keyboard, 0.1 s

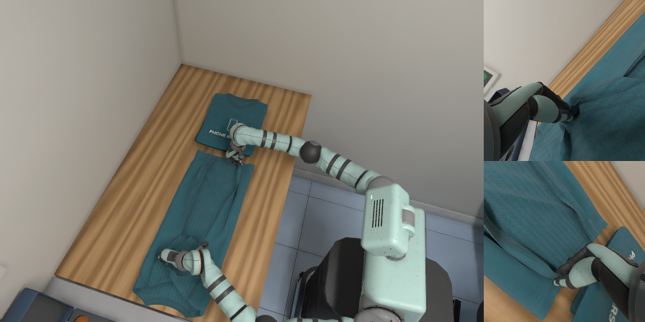R 46 1237 806, 46 88 -14, -84 48 26, 0, tips 11 28 106, 18 40 105, 4 42 106. L -211 1225 374, -24 97 7, 93 25 -28, 0, tips 11 -35 106, 17 -44 106, 3 -44 106. Base. Camera 2061, 4 83 55, 100 -5 0

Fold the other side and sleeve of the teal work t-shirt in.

R> a1
